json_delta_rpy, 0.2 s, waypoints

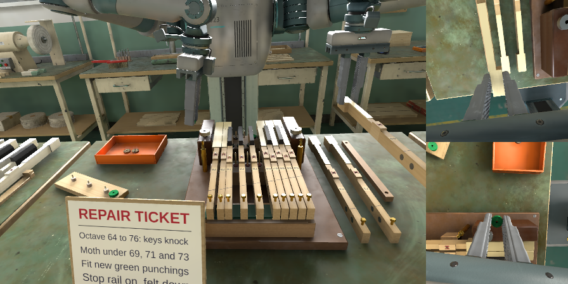R 530 -110 113, -2 -16 -99, -99 16 -1, 20. L 482 297 130, 0 0 -100, -1 -100 0, 22. Camera 1178 0 372, -89 -8 -45, -6 100 -7

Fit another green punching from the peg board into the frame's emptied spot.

{"right": {"position": {"x": -36.0, "y": 81.7, "z": -2.2}, "rotation": {"roll": 5.8, "pitch": -0.6, "yaw": 4.7}, "grip": 0.13}, "left": {"position": {"x": 0.2, "y": 0.0, "z": 0.2}, "rotation": {"roll": 0.0, "pitch": -0.3, "yaw": 0.0}, "grip": 0.00}}
